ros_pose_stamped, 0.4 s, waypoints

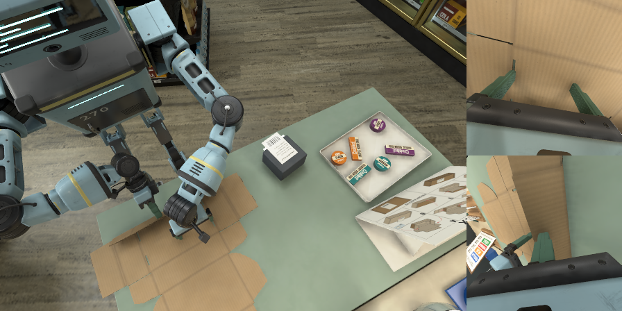R 467 -19 839, 60 2 -80, -80 -2 -60, 0. L 558 71 795, 1 0 -100, 2 -100 0, 110. Base. Camera 833 140 1703, -44 17 -88, 48 88 -7
right_pose: {position: {x: 0.4667, y: -0.0189, z: 0.8392}, orientation: {x: -0.678, y: 0.663, z: -0.219, w: 0.228}}
right_gripper: {position: 0.0000}
left_pose: {position: {x: 0.5582, y: 0.0712, z: 0.7948}, orientation: {x: -1.000, y: -0.012, z: -0.004, w: 0.001}}
left_gripper: {position: 0.1097}
base: {forward: 0.0000, left: 0.0000, turn_left: 0.000}

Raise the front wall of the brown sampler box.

right_pose: {position: {x: 0.4855, y: -0.0195, z: 0.8229}, orientation: {x: -0.674, y: 0.663, z: -0.228, w: 0.232}}
right_gripper: {position: 0.0001}
left_pose: {position: {x: 0.5568, y: 0.0721, z: 0.7778}, orientation: {x: -1.000, y: -0.009, z: -0.001, w: 0.001}}
left_gripper: {position: 0.1100}
base: {forward: 0.0000, left: 0.0001, turn_left: 0.000}
